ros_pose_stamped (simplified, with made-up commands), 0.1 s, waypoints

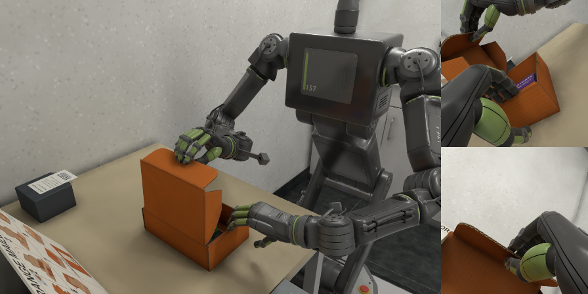R 582 -85 1025, 97 3 -25, 25 2 97, 0, tips 15 38 124, 20 54 125, 2 53 126, -13 53 121, -27 56 108. L 530 53 864, 8 -58 -81, -9 80 -59, 52, tips 15 -13 124, 21 -80 125, 4 -81 125, -13 -81 121, -28 -83 109. Base. Camera 1034 439 1402, -66 -61 -44, -67 74 -2
right_pose: {position: {x: 0.5818, y: -0.0853, z: 1.0247}, orientation: {x: 0.546, y: 0.571, z: 0.437, w: 0.431}}
right_gripper: {position: 0.0004}
right_thumb: {thumb_x: 0.0150, thumb_y: 0.0381, thumb_z: 0.1239}
right_index: {index_x: 0.0198, index_y: 0.0535, index_z: 0.1253}
right_middle: {middle_x: 0.0019, middle_y: 0.0534, middle_z: 0.1258}
right_ring: {ring_x: -0.0125, ring_y: 0.0532, ring_z: 0.1212}
right_little: {little_x: -0.0270, little_y: 0.0564, little_z: 0.1084}
left_pose: {position: {x: 0.5303, y: 0.0529, z: 0.8639}, orientation: {x: -0.057, y: 0.950, z: -0.307, w: 0.023}}
left_gripper: {position: 0.0524}
left_thumb: {thumb_x: 0.0152, thumb_y: -0.0131, thumb_z: 0.1241}
left_index: {index_x: 0.0209, index_y: -0.0802, index_z: 0.1250}
left_middle: {middle_x: 0.0043, middle_y: -0.0808, middle_z: 0.1252}
left_ring: {ring_x: -0.0125, ring_y: -0.0809, ring_z: 0.1213}
left_little: {little_x: -0.0275, little_y: -0.0830, little_z: 0.1090}
base: {forward: 0.0000, left: 0.0000, turn_left: 0.000}

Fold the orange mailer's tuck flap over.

right_pose: {position: {x: 0.5842, y: -0.0853, z: 1.0218}, orientation: {x: 0.553, y: 0.571, z: 0.433, w: 0.426}}
right_gripper: {position: 0.0151}
right_thumb: {thumb_x: 0.0150, thumb_y: 0.0281, thumb_z: 0.1239}
right_index: {index_x: 0.0198, index_y: 0.0645, index_z: 0.1252}
right_middle: {middle_x: 0.0010, middle_y: 0.0634, middle_z: 0.1258}
right_ring: {ring_x: -0.0125, ring_y: 0.0632, ring_z: 0.1212}
right_little: {little_x: -0.0270, little_y: 0.0644, little_z: 0.1084}
left_pose: {position: {x: 0.5297, y: 0.0531, z: 0.8587}, orientation: {x: -0.059, y: 0.952, z: -0.299, w: 0.019}}
left_gripper: {position: 0.0494}
left_thumb: {thumb_x: 0.0152, thumb_y: -0.0132, thumb_z: 0.1241}
left_index: {index_x: 0.0209, index_y: -0.0818, index_z: 0.1247}
left_middle: {middle_x: 0.0042, middle_y: -0.0761, middle_z: 0.1252}
left_ring: {ring_x: -0.0125, ring_y: -0.0807, ring_z: 0.1213}
left_little: {little_x: -0.0276, little_y: -0.0824, little_z: 0.1093}
base: {forward: 0.0000, left: 0.0001, turn_left: 0.000}
